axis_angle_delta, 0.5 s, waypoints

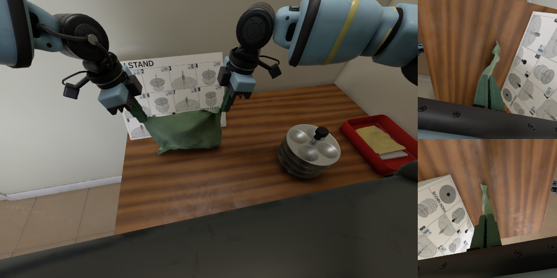R 500 -134 237, 1 21 -98, -100 0 -1, 2. L 503 106 239, 0 -20 -98, 100 -5 1, 2. Base. Camera 153 -14 567, 58 -12 -80, -20 -98 0

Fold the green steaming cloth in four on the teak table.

right position: -4.3 0.0 -3.8; rotation: 0.05 0.17 -0.98 1.0; gripper: 0.4
left position: -4.3 0.0 -3.8; rotation: 0.00 -0.03 -1.00 4.0; gripper: 0.0
base: 0.0 0.0 0.0
